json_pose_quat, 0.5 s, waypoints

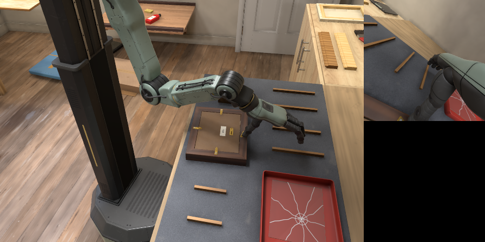R 655 -59 64, 14 3 -99, 97 20 14, 115, tips 19 -32 136, 27 144 137, 5 144 137, -16 145 133. Base. Camera 691 -870 831, -31 68 -67, 92 38 -4
{"arm": {"position": [0.655, -0.059, 0.064], "rotation": [0.044, 0.630, 0.773, 0.055], "gripper": 0.115, "thumb": [0.019, -0.032, 0.136], "index": [0.027, 0.144, 0.137], "middle": [0.005, 0.144, 0.137], "ring": [-0.016, 0.145, 0.133]}, "base": [0.000, 0.000, 0.000]}

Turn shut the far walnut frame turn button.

{"arm": {"position": [0.633, -0.055, 0.063], "thumb": [0.020, -0.033, 0.136], "middle": [0.005, 0.145, 0.137], "ring": [-0.017, 0.146, 0.133]}}
